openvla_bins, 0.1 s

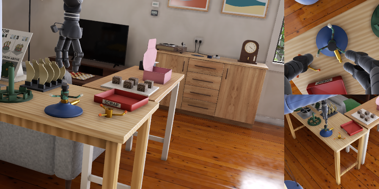R -301 -123 1169, -13 96 26, -68 -27 68, 69, tips 0 -52 177, 15 39 178, -15 39 178. Base. Camera 431, 12 -96 -26

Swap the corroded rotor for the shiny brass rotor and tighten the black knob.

126 131 128 125 150 134 90 128 131 128 128 125 128 128 125 128 128 128 128
